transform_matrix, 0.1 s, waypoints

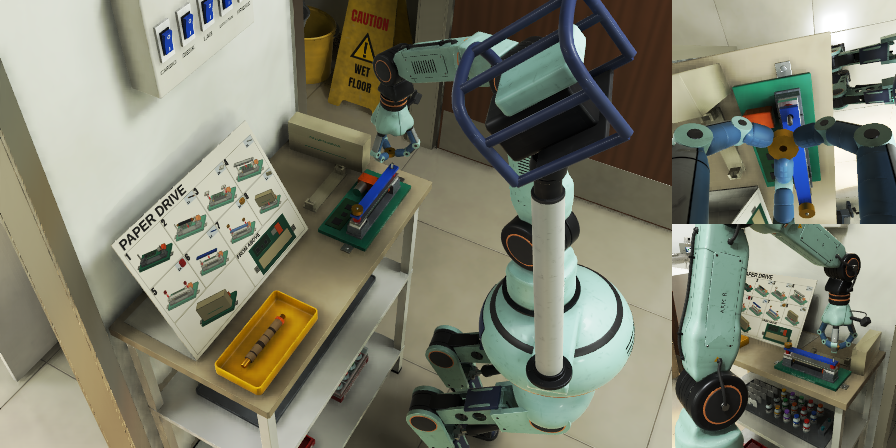R 334 -165 118, 0 0 -100, -64 77 -1, 21, tips 0 -19 132, 16 9 132, -15 9 132. Base. Camera -7 1120 1272, 24 -65 -72, -94 -34 0
matrix: -0.768 -0.640 0.005 0.334 -0.640 0.768 -0.003 -0.165 -0.002 -0.006 -1.000 0.118; gripper: 0.021; thumb: 0.000 -0.019 0.132; index: 0.016 0.009 0.132; middle: -0.015 0.009 0.132
base: 0.000 0.000 0.000

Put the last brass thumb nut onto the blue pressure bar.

matrix: -0.735 -0.678 -0.001 0.329 -0.678 0.735 -0.004 -0.165 0.004 -0.002 -1.000 0.108; gripper: 0.007; thumb: 0.000 -0.013 0.128; index: 0.006 0.004 0.126; middle: -0.006 0.003 0.126
